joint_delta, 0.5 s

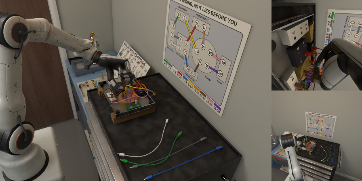R joints -43 14 113 -94 84 31, 557 142 106, 7 -82 -57, 100 8 0, 0, tips 25 53 155, 26 79 156, 9 62 95, -15 59 84, -31 58 76. Torso joints 527. Base. Camera 238 -651 740, 34 72 -60, 91 -42 0

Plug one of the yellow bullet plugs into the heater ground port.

Rt500503499i500497499m500500500r500499501l501500500 B500500500
